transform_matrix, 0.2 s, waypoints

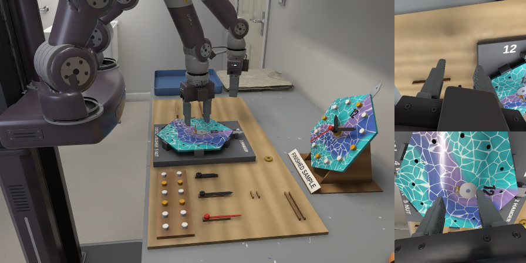R 370 17 104, 0 0 -100, 96 26 0, 54. L 526 192 130, 0 0 -100, -30 -95 0, 51. Base. Camera 262 -889 530, 11 88 -46, 99 -12 0
right matrix: -0.263 0.965 -0.002 0.370 0.965 0.263 -0.002 0.017 -0.001 -0.003 -1.000 0.104; gripper: 0.054
left matrix: 0.954 -0.300 -0.001 0.526 -0.300 -0.954 -0.005 0.192 0.001 0.005 -1.000 0.130; gripper: 0.051
base: 0.000 0.000 0.000

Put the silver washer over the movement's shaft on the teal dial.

right matrix: -0.519 0.855 -0.003 0.374 0.855 0.519 -0.003 0.018 -0.001 -0.004 -1.000 0.104
left matrix: 0.954 -0.300 -0.001 0.526 -0.300 -0.954 -0.004 0.192 0.001 0.004 -1.000 0.130
